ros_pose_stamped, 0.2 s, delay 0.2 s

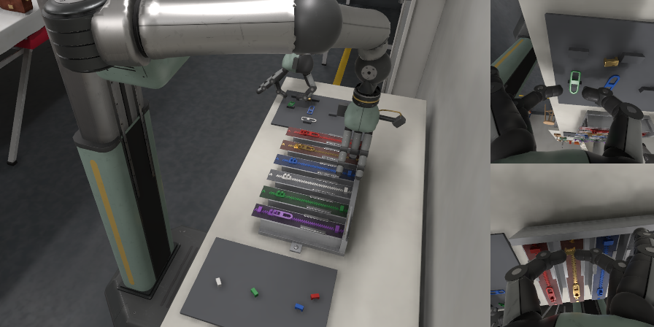R 514 88 63, 0 -8 -100, 0 -100 8, 10, tips 0 -17 129, 23 91 138, 0 10 131, -23 93 137. L 298 326 30, -5 -33 -94, 100 -2 -4, 26, tips 0 23 129, 23 -102 129, 0 -21 131, -23 -98 133. Base. Camera 511 -760 761, -23 70 -67, 95 31 0
right_pose: {position: {x: 0.5139, y: 0.0885, z: 0.0635}, orientation: {x: 0.999, y: -0.002, z: 0.001, w: 0.041}}
right_gripper: {position: 0.0100}
right_thumb: {thumb_x: 0.0000, thumb_y: -0.0173, thumb_z: 0.1288}
right_index: {index_x: 0.0230, index_y: 0.0911, index_z: 0.1376}
right_middle: {middle_x: 0.0000, middle_y: 0.0103, middle_z: 0.1307}
right_ring: {ring_x: -0.0230, ring_y: 0.0933, ring_z: 0.1370}
left_pose: {position: {x: 0.2975, y: 0.3256, z: 0.0296}, orientation: {x: 0.701, y: 0.692, z: -0.135, w: 0.103}}
left_gripper: {position: 0.0263}
left_thumb: {thumb_x: 0.0000, thumb_y: 0.0231, thumb_z: 0.1286}
left_index: {index_x: 0.0230, index_y: -0.1022, index_z: 0.1294}
left_middle: {middle_x: 0.0000, middle_y: -0.0209, middle_z: 0.1311}
left_ring: {ring_x: -0.0230, ring_y: -0.0984, ring_z: 0.1328}
base: {forward: 0.0000, left: 0.0000, turn_left: 0.000}

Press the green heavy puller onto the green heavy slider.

right_pose: {position: {x: 0.5143, y: 0.0863, z: 0.0625}, orientation: {x: 0.999, y: -0.002, z: 0.001, w: 0.041}}
right_gripper: {position: 0.0000}
right_thumb: {thumb_x: 0.0000, thumb_y: -0.0160, thumb_z: 0.1275}
right_index: {index_x: 0.0230, index_y: 0.0916, index_z: 0.1372}
right_middle: {middle_x: 0.0000, middle_y: 0.0073, middle_z: 0.1286}
right_ring: {ring_x: -0.0230, ring_y: 0.0957, ring_z: 0.1351}
left_pose: {position: {x: 0.2977, y: 0.3257, z: 0.0296}, orientation: {x: 0.704, y: 0.689, z: -0.137, w: 0.103}}
left_gripper: {position: 0.0264}
left_thumb: {thumb_x: 0.0000, thumb_y: 0.0230, thumb_z: 0.1286}
left_index: {index_x: 0.0230, index_y: -0.1029, index_z: 0.1292}
left_middle: {middle_x: 0.0000, middle_y: -0.0204, middle_z: 0.1310}
left_ring: {ring_x: -0.0230, ring_y: -0.1027, ring_z: 0.1286}
base: {forward: 0.0001, left: 0.0000, turn_left: 0.000}
